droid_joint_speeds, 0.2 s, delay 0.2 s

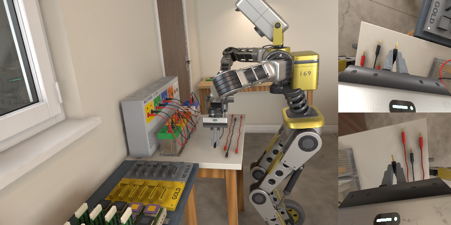R joints 94 36 -120 123 74 -89 -4, 333 -208 79, 5 -40 -91, -100 -8 -1, 11. L joints 91 52 -119 125 66 -87 -9, 330 273 64, 2 37 -93, 100 4 4, 11. Torso joints 372. Base. Camera 144 1418 579, 31 -91 -29, -95 -29 -11

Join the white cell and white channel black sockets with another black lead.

[0.36, 0.37, 0.12, 0.17, -0.03, 0.09, -0.82, 1.00, 0.19, -0.18, 0.27, 0.03, 0.24, 0.26, 0.52, 1.00, -0.004, 0.000, 0.000, 0.00]
